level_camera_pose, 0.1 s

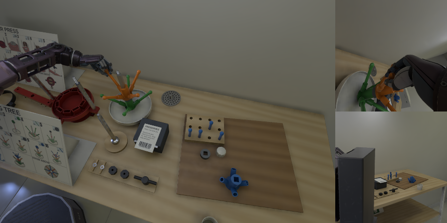R -287 554 591, 50 83 -26, 83 -37 42, 4, tips 12 29 104, 19 44 105, 5 49 105, -9 36 47, -18 35 43. Base. Camera 747, -4 83 56, 100 5 0
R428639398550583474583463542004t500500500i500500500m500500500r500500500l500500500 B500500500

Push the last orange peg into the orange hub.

R429640397550583474583463542000t500507498i500499500m499494497l501499501
